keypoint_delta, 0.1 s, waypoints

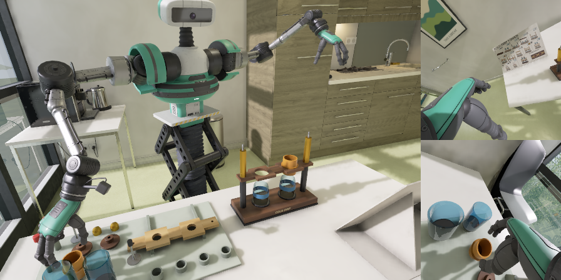R -391 475 451, 0 100 1, -52 1 -85, 60, tips 15 9 124, 24 84 126, 7 85 125, -10 40 66, -22 39 60. L 520 104 1096, 0 100 0, -61 0 79, 96, tips 15 12 123, 21 -106 124, 4 -106 125, -13 -107 122, -28 -104 102. Base. Camera 1309, -2 38 92, 100 5 0

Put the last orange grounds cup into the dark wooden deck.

R500510501497501495502501502t500500500i500501500m500499500r500500500l500500499 L499500500500500498502499500 B500500500
